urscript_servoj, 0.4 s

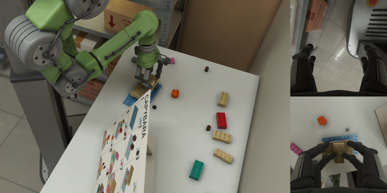R joints -31 -57 66 94 128 125 -62, 301 -105 903, 11 -9 -99, -68 -73 -1, 42, tips 18 -29 146, 18 29 147, -18 18 145, -18 -17 145. L joints -20 -18 -8 32 154 16 -52, -25 261 485, -7 13 -99, 0 -99 -13, 126, tips 18 74 147, 18 -74 147, -18 -74 147, -18 74 147. Torso joints 782. Base. Camera 85 -873 1815, 16 59 -79, 98 -18 6
servoj([-0.5425, -0.9930, 1.1492, 1.6464, 2.2324, 2.1871, -1.0735]) # right
rq_move(169) # right
set_thumb([0.018, -0.029, 0.146]) # right
set_index([0.018, 0.029, 0.147]) # right
set_middle([-0.018, 0.018, 0.145]) # right
set_ring([-0.018, -0.017, 0.145]) # right
servoj([-0.3534, -0.3057, -0.1361, 0.5543, 2.6822, 0.2837, -0.9053]) # left
rq_move(0) # left
set_thumb([0.018, 0.074, 0.147]) # left
set_index([0.018, -0.074, 0.147]) # left
set_middle([-0.018, -0.074, 0.147]) # left
set_ring([-0.018, 0.074, 0.147]) # left
set_torso([0.782])
set_base([0.000, 0.000, 0.0000])

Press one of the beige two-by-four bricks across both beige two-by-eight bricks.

servoj([-0.5387, -0.9779, 1.0639, 1.7035, 2.2593, 2.1590, -1.1365]) # right
rq_move(170) # right
set_thumb([0.018, -0.028, 0.147]) # right
set_index([0.018, 0.030, 0.146]) # right
set_middle([-0.018, 0.003, 0.139]) # right
set_ring([-0.018, -0.002, 0.139]) # right
servoj([-0.3518, -0.3184, -0.1288, 0.5678, 2.6898, 0.2931, -0.9204]) # left
set_base([0.000, 0.000, 0.0002])
